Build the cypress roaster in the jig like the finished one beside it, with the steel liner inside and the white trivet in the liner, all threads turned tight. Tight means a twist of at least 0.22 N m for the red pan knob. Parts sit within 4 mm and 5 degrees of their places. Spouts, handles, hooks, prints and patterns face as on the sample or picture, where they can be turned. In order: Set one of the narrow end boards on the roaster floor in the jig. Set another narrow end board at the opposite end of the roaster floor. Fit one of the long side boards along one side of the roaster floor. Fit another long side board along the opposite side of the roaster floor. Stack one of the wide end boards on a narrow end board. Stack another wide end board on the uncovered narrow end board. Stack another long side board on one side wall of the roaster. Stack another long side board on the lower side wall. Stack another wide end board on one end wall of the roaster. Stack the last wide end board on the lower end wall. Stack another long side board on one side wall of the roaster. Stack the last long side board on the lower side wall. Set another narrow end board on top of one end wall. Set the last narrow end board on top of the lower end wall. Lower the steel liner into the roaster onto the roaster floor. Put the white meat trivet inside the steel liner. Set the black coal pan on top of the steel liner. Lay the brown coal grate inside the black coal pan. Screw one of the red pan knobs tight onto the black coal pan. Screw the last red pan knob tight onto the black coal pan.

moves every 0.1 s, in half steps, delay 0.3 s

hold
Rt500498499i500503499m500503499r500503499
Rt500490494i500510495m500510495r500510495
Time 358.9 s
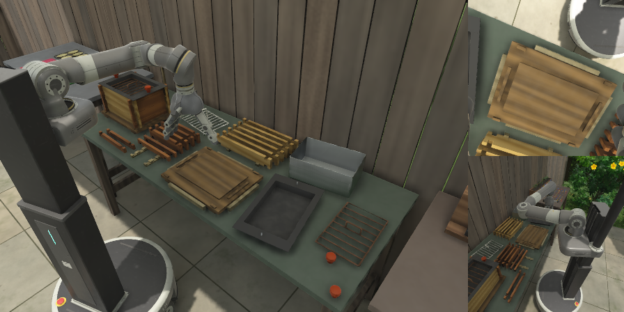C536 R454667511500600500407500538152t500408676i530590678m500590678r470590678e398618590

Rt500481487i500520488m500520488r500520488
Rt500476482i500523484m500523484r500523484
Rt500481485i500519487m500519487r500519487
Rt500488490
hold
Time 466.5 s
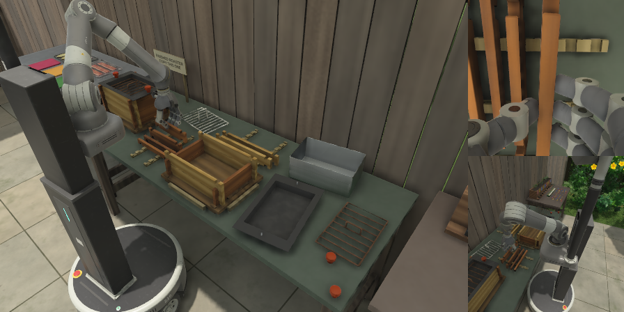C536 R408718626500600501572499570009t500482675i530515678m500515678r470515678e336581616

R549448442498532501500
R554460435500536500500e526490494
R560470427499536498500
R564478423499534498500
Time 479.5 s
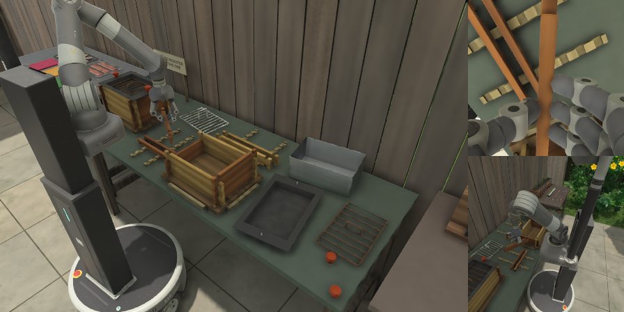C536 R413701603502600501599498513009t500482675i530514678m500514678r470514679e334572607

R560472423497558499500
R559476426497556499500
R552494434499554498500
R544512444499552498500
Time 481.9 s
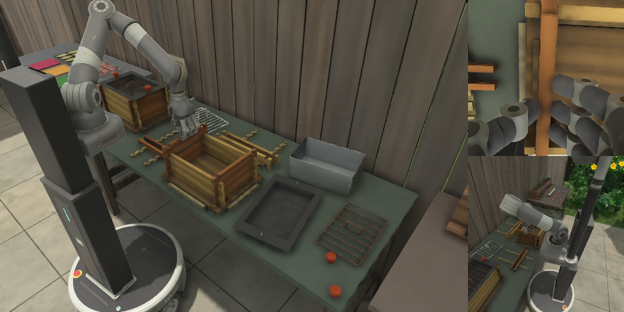C536 R436705574502600497574496433009t500482675i530514678m500514678r470514679e361586619

R500508500
hold
hold
R500502500t500520491i500488495m500488495r500488495
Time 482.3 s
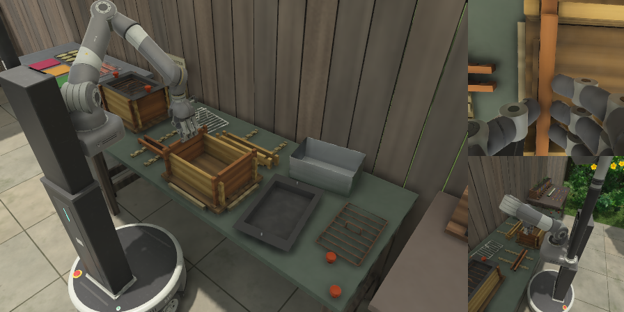C536 R436707573502600497574496433009t500482675i530514678m500514678r470514679e362587620

Rt500507498i500496499m500496499r500496499
Rt500499500i500501500m500501500r500501500
Rt500498500i500502500m500502500r500502500
Rt500497500i500503500m500503500r500503500
Rt500496500i500504500m500504500r500504500
hold
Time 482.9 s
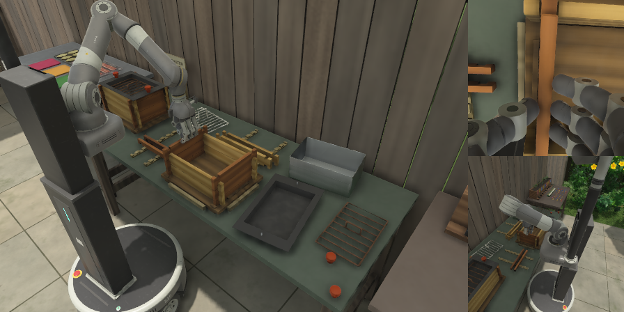C536 R436707573502600497574496433013t500480676i530516678m500516678r470516679e362587620

Rt500499500i500504500m500504500r500505500
hold
Rr500502500
Rr500500499
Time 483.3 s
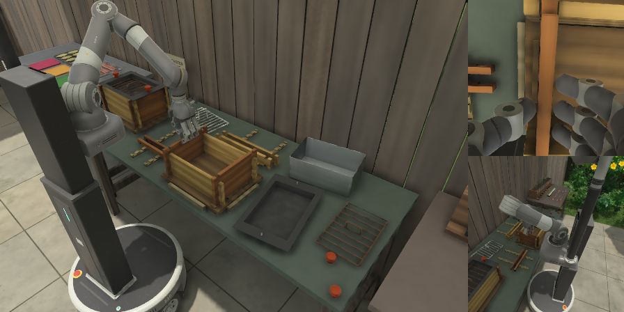C536 R436707573502600497574496433020t500476676i530520678m500520678r470520679e362587620

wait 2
R500480500
R503462501500498500500
R510450502500488500500
R523450506498476501500
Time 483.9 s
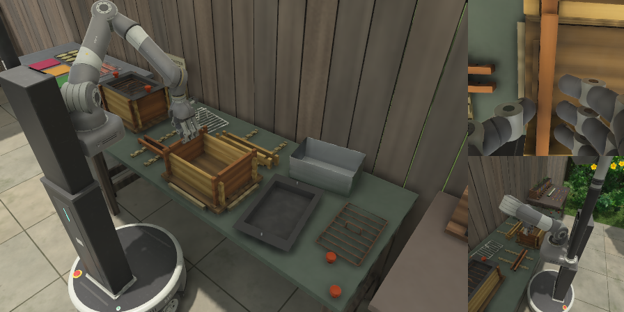C536 R436706573502600497574496433022t500476676i530522678m500521679r470521678e361586619

R552470519499456503500
R579498528501442502500e563490479
R591520530501444502500
R591532530501450502500
